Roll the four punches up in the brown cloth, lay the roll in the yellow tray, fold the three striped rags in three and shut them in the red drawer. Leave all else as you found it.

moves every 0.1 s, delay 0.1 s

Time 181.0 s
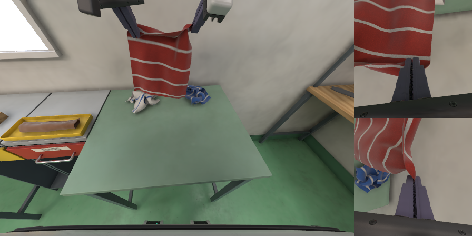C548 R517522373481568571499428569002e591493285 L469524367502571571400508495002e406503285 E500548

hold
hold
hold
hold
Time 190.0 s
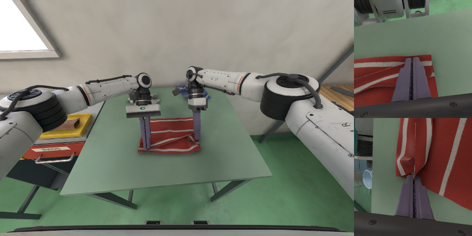C548 R525609320505579439493561579002e563538302 L472609309507572430400501491002e423545298 E500548

R499500512504500500500 L498501517504500501500e508493502
R499500510504500500500 L498501516504500501500
R499500509503500500500 L499500514504500501500
R500500506502500500500 L499500508
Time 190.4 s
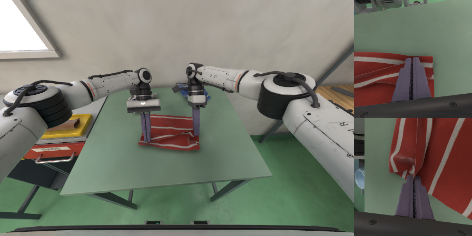C548 R524609325505582443493557582002e560538302 L471609317506576435400500491002e426543299 E500548

R500500502 L499500503
hold
hold
hold
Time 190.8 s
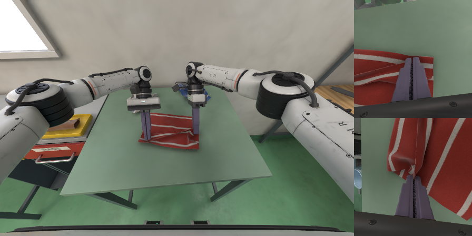C548 R524609326505583444493556583002e560538302 L471609318506577436400500491002e427543299 E500548

hold
L500501499
L501501499
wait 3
R500484499505500501500 L500486498506501500500
